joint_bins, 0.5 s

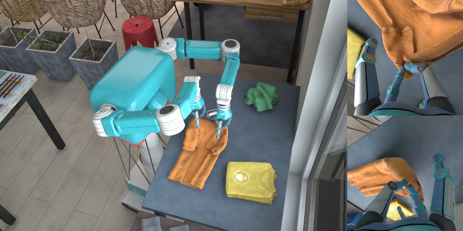R joints 110 17 -84 103 102 -76 78, 304 65 160, 5 0 -100, 87 49 4, 0, tips 0 -1 123, 76 0 122, 0 12 122, -75 0 122. L joints 81 41 -71 104 -91 81 -94, 429 78 117, 1 -15 -99, -99 -13 1, 0, tips 0 7 121, 75 0 122, 0 -1 123, -85 0 117. Torso joints 413. Base. Camera 841 -870 1369, -40 54 -74, 87 48 -12

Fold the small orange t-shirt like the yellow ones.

127 125 127 126 127 129 128 0 128 128 128 128 128 128 128 128 128 128 128 128 127 129 127 128 127 128 128 1 128 128 128 128 128 128 128 128 128 128 128 128 128 128 128 128
